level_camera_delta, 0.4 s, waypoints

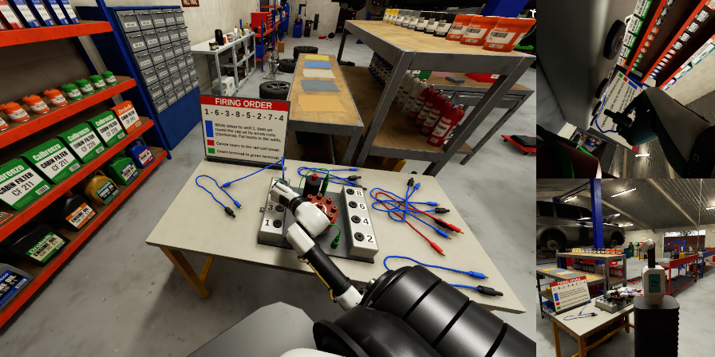R 63 513 503, 17 25 95, -99 0 17, 6, tips 16 32 123, 15 62 125, 7 45 63, -10 43 56, -22 42 51. Base. Head -30 42. Camera 651, 1 69 73, 100 -1 0

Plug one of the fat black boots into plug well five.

R500500500500500500494t505538481i510457474m500500500r500500500l501499500 B500500500
